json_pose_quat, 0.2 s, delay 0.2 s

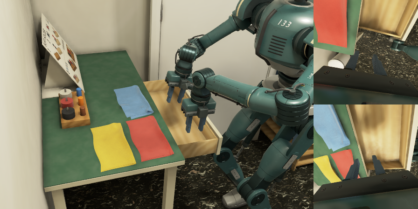R 451 -88 867, 20 0 -98, -98 0 -20, 38. L 449 120 872, 4 -1 -100, -100 1 -4, 40. Base. Camera 887 946 1583, -27 -79 -55, -95 30 4
{"right": {"position": [0.451, -0.088, 0.867], "rotation": [0.072, -0.702, 0.705, -0.073], "gripper": 0.038}, "left": {"position": [0.449, 0.120, 0.872], "rotation": [0.012, -0.703, 0.711, -0.018], "gripper": 0.040}, "base": [0.000, 0.000, 0.000]}

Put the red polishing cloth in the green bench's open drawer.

{"base": [0.019, -0.001, -0.001]}
